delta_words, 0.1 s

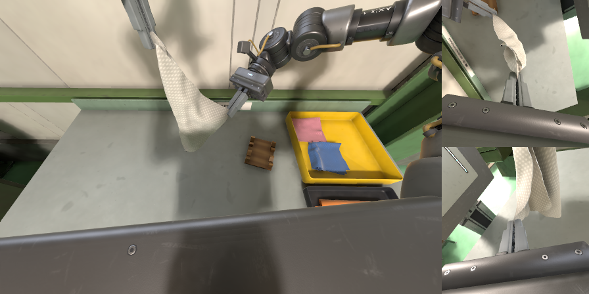R 26 302 306, -60 49 -63, -65 18 74, 2. L -128 122 305, 7 99 -9, -59 -3 -81, 2. Base. Head -5 58. Camera 602, 0 85 53, 100 0 0

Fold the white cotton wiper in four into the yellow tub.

R right 3 up 3 away 1 tipaway 3 cw 2 tipright 4 close 1 L left 10 down 7 near 1 ccw 6 tipleft 1 close 2 E500500
